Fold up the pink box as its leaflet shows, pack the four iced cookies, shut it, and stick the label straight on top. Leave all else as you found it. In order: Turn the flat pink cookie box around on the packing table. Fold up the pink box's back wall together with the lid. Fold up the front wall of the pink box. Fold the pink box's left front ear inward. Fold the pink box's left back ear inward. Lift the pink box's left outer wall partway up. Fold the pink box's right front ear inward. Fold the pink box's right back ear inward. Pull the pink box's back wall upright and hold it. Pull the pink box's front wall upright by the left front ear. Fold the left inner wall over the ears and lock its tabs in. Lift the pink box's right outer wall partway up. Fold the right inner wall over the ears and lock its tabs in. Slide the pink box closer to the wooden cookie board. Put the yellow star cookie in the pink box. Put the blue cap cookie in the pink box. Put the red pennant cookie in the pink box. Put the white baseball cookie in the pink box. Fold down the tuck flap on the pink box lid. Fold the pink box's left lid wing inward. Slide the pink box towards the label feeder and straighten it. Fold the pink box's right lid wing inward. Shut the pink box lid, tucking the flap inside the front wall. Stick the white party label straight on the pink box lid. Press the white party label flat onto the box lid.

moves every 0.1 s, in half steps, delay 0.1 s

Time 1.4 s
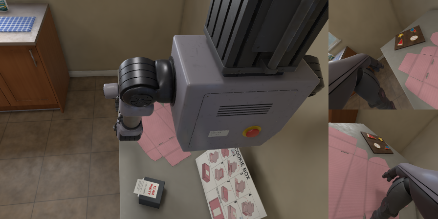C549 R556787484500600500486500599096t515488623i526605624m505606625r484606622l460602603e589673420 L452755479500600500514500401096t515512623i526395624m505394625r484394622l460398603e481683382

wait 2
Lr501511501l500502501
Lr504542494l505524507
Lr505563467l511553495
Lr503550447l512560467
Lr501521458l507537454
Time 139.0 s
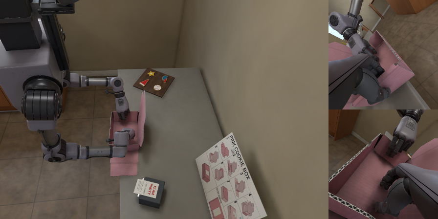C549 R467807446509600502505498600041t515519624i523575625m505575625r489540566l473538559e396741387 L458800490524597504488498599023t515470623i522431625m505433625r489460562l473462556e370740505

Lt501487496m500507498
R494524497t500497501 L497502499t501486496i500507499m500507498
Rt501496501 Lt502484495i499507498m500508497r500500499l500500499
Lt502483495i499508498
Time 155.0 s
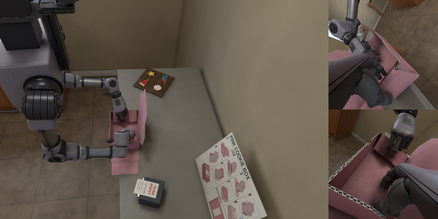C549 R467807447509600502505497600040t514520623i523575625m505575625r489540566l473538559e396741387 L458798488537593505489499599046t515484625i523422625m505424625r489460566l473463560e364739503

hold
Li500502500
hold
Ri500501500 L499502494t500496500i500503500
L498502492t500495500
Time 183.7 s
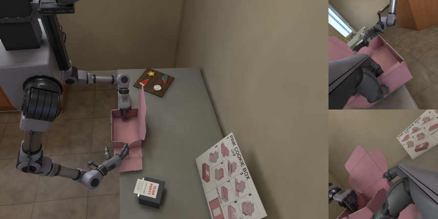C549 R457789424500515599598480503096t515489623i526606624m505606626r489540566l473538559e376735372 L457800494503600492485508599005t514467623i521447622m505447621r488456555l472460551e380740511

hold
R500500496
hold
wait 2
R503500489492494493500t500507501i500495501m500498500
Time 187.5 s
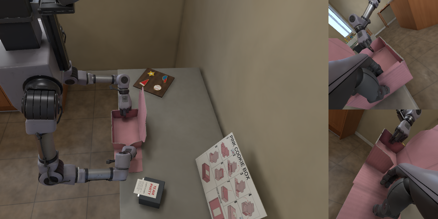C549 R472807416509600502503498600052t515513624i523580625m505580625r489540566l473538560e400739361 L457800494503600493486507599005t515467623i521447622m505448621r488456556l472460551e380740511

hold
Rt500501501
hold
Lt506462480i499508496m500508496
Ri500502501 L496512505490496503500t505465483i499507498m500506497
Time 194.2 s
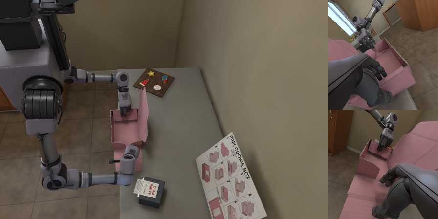C549 R473797415488598519517483597065t515507625i524587626m505587625r489540566l473538560e406738355 L457797494502599490480511597038t515480624i523427625m505427625r489460567l473462559e378739513

R498468492520520528500t500489500i501510500m500511500
R499472494521520527500t500489499i501510499m500511500 Lm500501501
R498478496521518527500t500492499i501508499m500509500
R496486502520518528500t500495499
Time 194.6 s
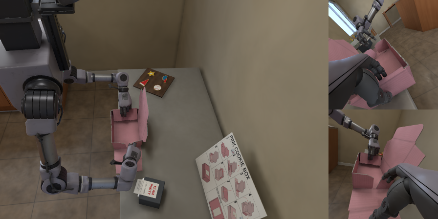C549 R472789414473589536535474590094t515492624i525601626m505601626r489540566l473538560e407737351 L457797494502599490480511597038t515480624i523427625m505427625r489460567l473462559e378739513

R495490507520518528500
R495496512520518528500
R493500513521518527500 Lm500500499
R494502515521518527500
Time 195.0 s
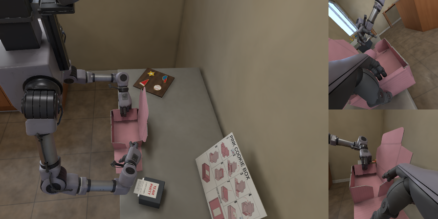C549 R471786416461575553552470580096t515488623i526604625m505606626r489540566l473538560e407737352 L457797494502599490480511597038t515480624i523427625m505427626r489460567l473462559e378739513

R494504515520518528500
R494504515520518528500
R492504515520518528500
R492504515520518528500 Lm500501500
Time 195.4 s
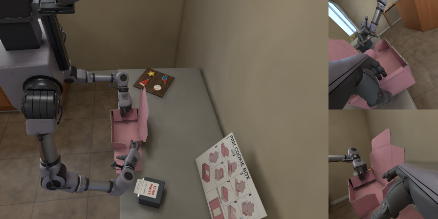C549 R470786420456557569568471567096t515488623i526604625m505606626r489540566l473538560e405738356 L457797494502599490480510597038t515480624i523427625m505427625r489460567l473462559e378739513

R492504515520518528500
R492502515519518526500
R492502515521518525500
R492504515521518527500
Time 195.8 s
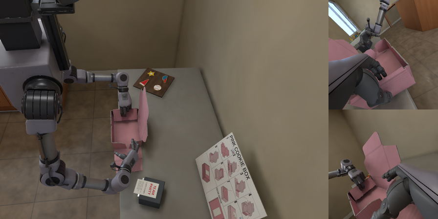C549 R468786423456537582582478553096t515488623i526604625m505606626r489540566l473538560e402740361 L457797494502599490480511597038t515480624i523427625m505427625r489460567l473462559e378739513

R492506518519518526500
R492506523513514520500
R490508528509508513500
R493512533506504506500
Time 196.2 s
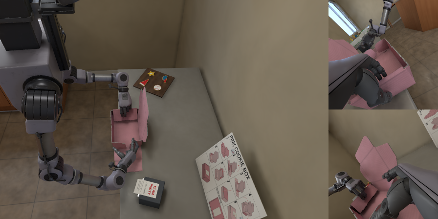C549 R467786428462517591591487540096t515488623i526604625m505606626r489540566l473538560e398740367 L457797494502599490480510597038t515480624i523427625m505427625r489460567l473462559e378739513

R494512535
R496508522
hold
hold
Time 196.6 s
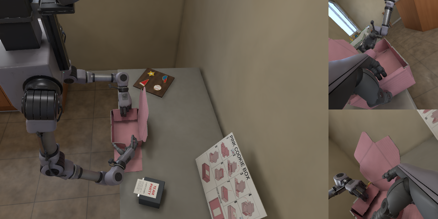C549 R466788434464514592592489538096t515488623i526604625m505606626r489540566l473538560e398741372 L457797494502599490480510597038t515480624i523427625m505427625r489460567l473462559e378739513

hold
hold
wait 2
R500498500
hold
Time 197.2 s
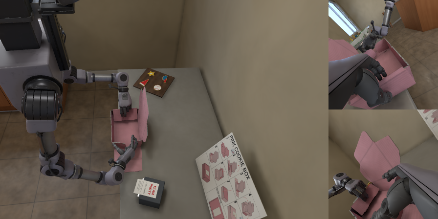C549 R466788434464514592592488538096t515488623i526604625m505606626r489540566l473538560e398741372 L457797494502599490480511597038t515480624i523427625m505427625r489460567l473462559e378739513

R500500500
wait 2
Rt501502501
Rt499492497
Rt499489496
hold
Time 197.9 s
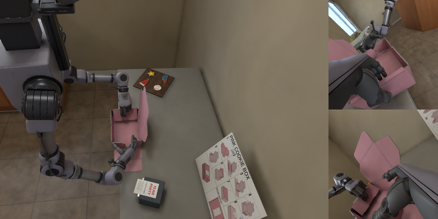C549 R466788434464514592592488538096t515484622i526604625m505606626r489540566l473538560e398741372 L457797494502599490480511597038t515480624i523427625m505427625r489460567l473462559e378739513

hold
hold
hold
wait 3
R497508504501502502500
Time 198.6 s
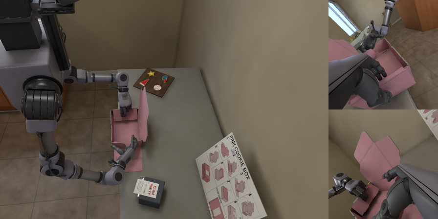C549 R466788434464514592592488538096t514477619i526604625m505606626r489540566l473538560e398741372 L457797494502599490480511597038t515480624i523427625m505427625r489460567l473462559e378739513

R497516506
R493518508500502500500
R493514504
R488514499499500498500
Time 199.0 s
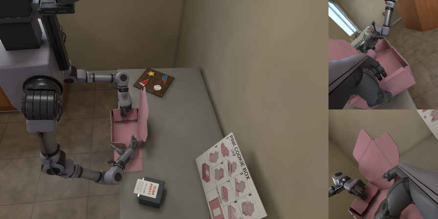C549 R465790435465514593592488537096t514477619i526604625m505607625r489540566l473538560e399741373 L457797494502599490480510597038t515480624i523427625m505427625r489460567l473462559e378739513

R486514499499500498500
R485514501500500500500
R486512503501502502500
R489510508499514503500 Lm500500501
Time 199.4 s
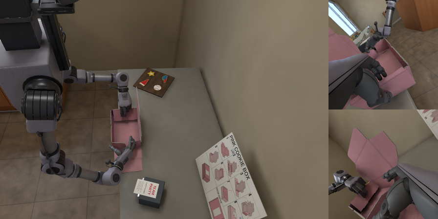C549 R462792435465514593592485536096t514477619i526604625m505606626r489540566l473538560e398741374 L457797494502599490480511597038t515480624i523427625m505427625r489460567l473462559e378739513

R489510513499528503500
R487510518500536504500
R488508520498534505500 Lm500501500
R492508511498522505500
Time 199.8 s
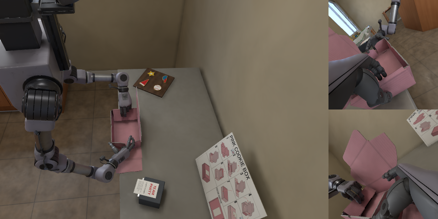C549 R462793439485514598597484518096t514477618i526604625m505608625r489540566l473538560e390740378 L457797494502599490480511597039t515480624i523427625m505426626r489460567l473462559e378739513

R496508505499510507500t500502501
Rt500503501 Lm500501499
Rt501505502
Rt501506502
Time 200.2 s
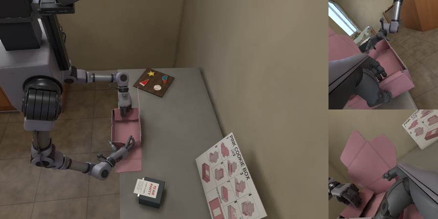C549 R461793439491514599598484511096t514476618i526604625m505609625r489540566l473538560e386739381 L457797494502599490480511597038t515480624i523427625m505427626r489460567l473462559e378739513

Rt501506503
hold
hold
Rt500499500
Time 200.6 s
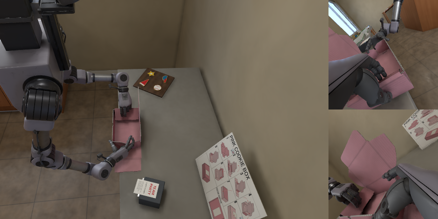C549 R461793440491514599598484511096t514481620i526604625m505609625r489540566l473538560e386739381 L457797494502599490480511597038t515480624i523427625m505427625r489460567l473462559e378739513

Rt501500500
hold
Rt500502501
hold
Rt500503501
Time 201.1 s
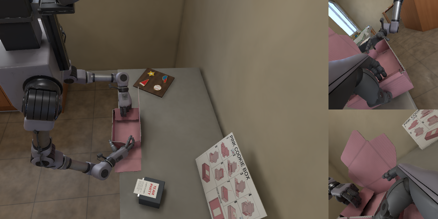C549 R461793440492514599598484511096t514480620i526604625m505609625r489540566l473538560e385739381 L457797494502599490480510597038t515480624i523427625m505427625r489460567l473462559e378739513

Rt500504501
hold
hold
hold
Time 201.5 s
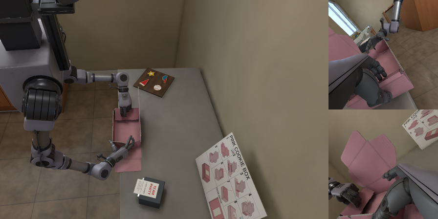C549 R461793439491514599598484511096t514480619i526604625m505609625r489540566l473538560e385739381 L457797494502599490480511597038t515480624i523427625m505427625r489460567l473462559e378739513

hold
L499502503499502498500t500499500i500501500
L498502505497504499500t500495500i500504500
L497502506496502500500t500492500i499508500
L497502506495502498500t500499500i500501500
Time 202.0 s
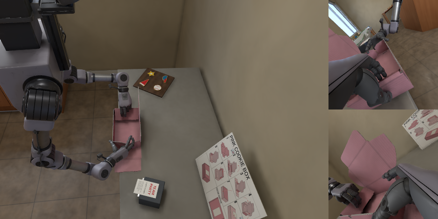C549 R461793439491514599598484511096t514481620i526604625m505609625r489540566l473538560e386739381 L457797494502599489481512598036t515478624i523428625m505427625r489460567l473462559e379739513

L497504506495502498500t501496499i500501499m500504499r500500498l500500499
L498504505496504500500l500500498
L498502505496504500500t501494499i500504499m500505499r500500497
L498502505r500499498
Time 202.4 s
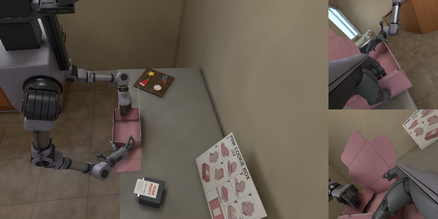C549 R461793439491514599598484511096t514481620i526604625m505609625r489540566l473538560e385739381 L456797495502599485483516597030t515474624i523429625m505428625r489460565l473462559e379739514

Lr500499498l500499499
Lt500496499i500504500m500504499l500499499
Lt500495499i500504500m500505499r500500499l500499498
Lt500494499i500505500m500505499r500500498
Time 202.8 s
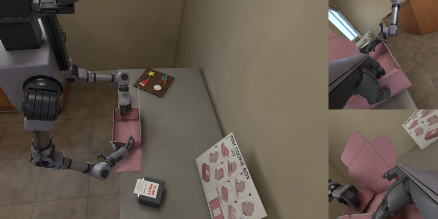C549 R461793439491514599598484511096t514481620i526604625m505609625r489540566l473538560e385739381 L456798496502599483484517597025t516471623i522432625m505431625r489459563l473462557e380739515

Lt500492498i500505499m500505499
Lt501490498i500505499m500506499l500500499
Lt501489497i500506498r500499499
L498498501t501488497i500506499m500506499l500500499
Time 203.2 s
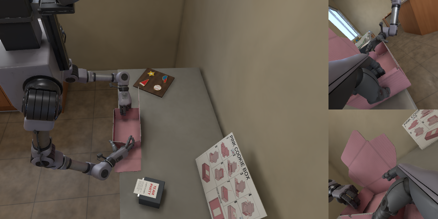C549 R461793440491514599598484511096t514481620i526604625m505609625r489540566l473538560e385739381 L456798496502599484484517597020t515469623i522435625m505434624r489459561l473461555e380739515

Lt501487496i500506499m500506498r500499499
Lt502487496i500506499m500506498r500500499l500500499
Lt502486496i500506499m500507498
L501500497497500499500t502485495i500506498r500500498l500499499
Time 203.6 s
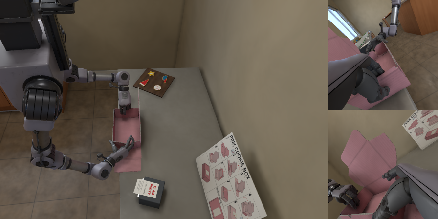C549 R461793439491514599598484511096t514481620i526604625m505609625r489540566l473538560e385739381 L456798496502599484484516597012t515465623i522439624m505438624r488458560l473461554e380739515

Lt502484495i500506498m500506498l500499498
L500500496t502487496i500504499m500504499r500499498
Lt501491497i500501500m500501499r500499498l500499498
Lt501493498i500499500m500499500
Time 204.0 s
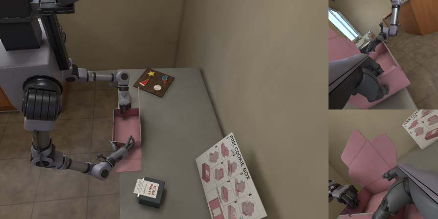C549 R461793440491514599598484511096t514481620i526604625m505609625r489540566l473538560e386739381 L456798497503598483484517597007t515464623i521443623m505442624r488458558l472460552e380739515

Lt501497500i500497501m500498501
R498506501500502504500 Lt501499500m500498501
R498504501500502500500 Lt501499500i500498501r500501501l500501501
R501502502502500499500 Lt500499500r500501502l500501502
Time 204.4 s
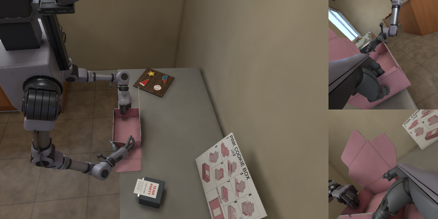C549 R461793439492515599598483511096t514481620i526604625m505609625r489540566l473538560e386739381 L456798496503598483484518597014t515467624i522439625m505438625r488457556l472460551e380739515

R501500502502500499500 Lt500499500m500500499r500501504l500501503
R501500502502500499500 Lt500499500m499500500r500501504l500501503
Rm500499500 Lr500501503l500501503
Rt499501501m500501500 Lt501498499r500501503
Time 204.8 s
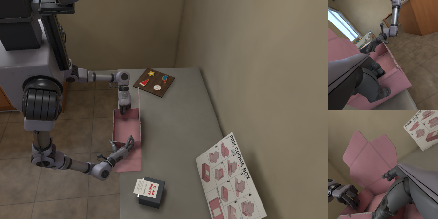C549 R461793440492514599598481511096t515481620i526604625m505607625r489540566l473538560e386739381 L456797496503598483484518597017t515469625i522438625m505437625r488459560l473461554e380739515

Lt501498499i500499500l500501502
Lr500500502
R500500500501502497500 Lt500499500l500500502
R502498499500500496500 Lt501496500i500502500l500500501
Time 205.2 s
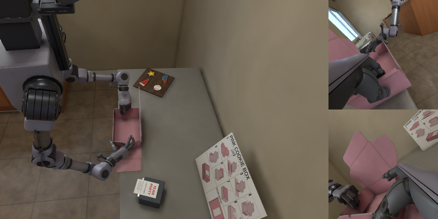C549 R461793440492514599598481511096t514481620i526604625m505609625r489540566l473538560e386739382 L456797496503598483484518597018t515470624i522437625m505437625r489460563l473462557e380739515

R501498502501500497500 Lt501493499m500502500r500500499l500500499
Lt501495499m500501500r500500498
R500502500 Lt501497499
Li500501499
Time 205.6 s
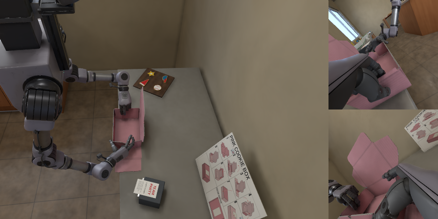C549 R462793440492514599597479511096t514481620i526604625m505609625r489540566l473538560e387739382 L456797496503598483484518597017t515469624i522437626m505437626r489459562l473462557e380739515

Lt501498499
Lt501494498i500502499m500502499r500500501
L499506498504500500500t502480494i499508498m500508497
L501514497508500502500t504467485i499515494m500515493r500499499l500499499
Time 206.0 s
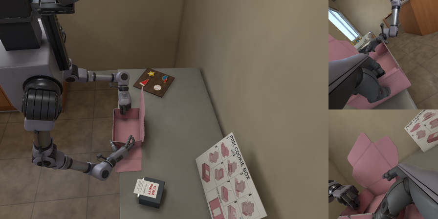C549 R462793440492514599597479511096t514481620i526604625m505609625r489540566l473538560e387739382 L456798496503599484484516597013t515466623i522439625m505438625r489459562l473462556e380739515

L500516496508500502500t506461479i498519492m500518491r500500497l500500498
R503500501 L501518493508500502500i499514494m500513493r500499497l500500498
L499518494505500502500t506464480i499514494m500513493r500499498l500499498
Lt505465480i499516493m500515492r500499498l500499498
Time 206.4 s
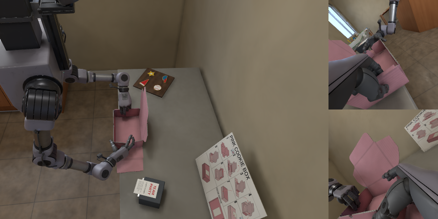C549 R462793440492514599597479511096t514482621i526604625m505609625r489540566l473538560e387739382 L456799496502599489484511598003t516461622i521444623m505443623r488457559l473462554e380739513

R501500497 Lr500500498l500499498
Ll500499498
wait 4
R502500495
hold
R500498496
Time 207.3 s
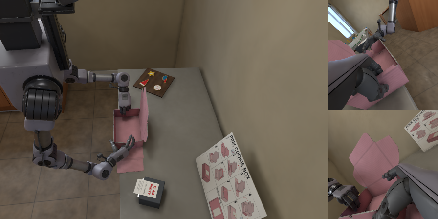C549 R462793440492514599597479511096t514481621i526604625m505609625r489540566l473538560e387740382 L456799496502599490485511598003t515461622i521444623m505443623r488457557l472460551e380739513

hold
hold
L499514498t505468483i499514494m500513493r500500498
L497510499t504474487i499511496m500510495l500499499
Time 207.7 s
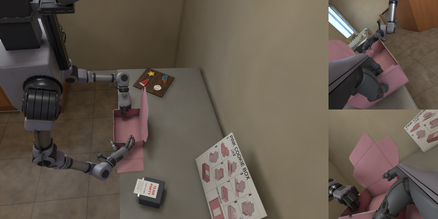C549 R462793440492514599597479510096t514482621i526604625m505609625r489540566l473538560e387740382 L456799496502599490485511598003t515461622i521443623m505443623r488456557l472460551e380739513

Lt503478490i499509497m500509496
Lt502481492i499508497m500508497
Lt502483493i499507497m500507497
Lt502484494m500506497
R501500497500498500500 Lt502486495i500506498m500505498
R504498491500486500500
